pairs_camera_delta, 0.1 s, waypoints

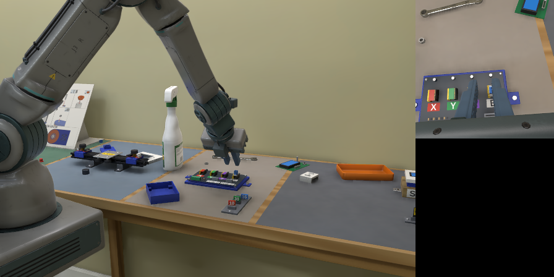R 68 60 1105, 26 61 75, 92 8 -38, 19. Base. Camera 382, -1 -97 -23

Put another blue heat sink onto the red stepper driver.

position x=-113 y=-23 z=+15 rotation rx=-2.0 ry=-7.9 rz=+0.2 grip=+3 | base forward=+1 left=+0 turn_left=+0.0
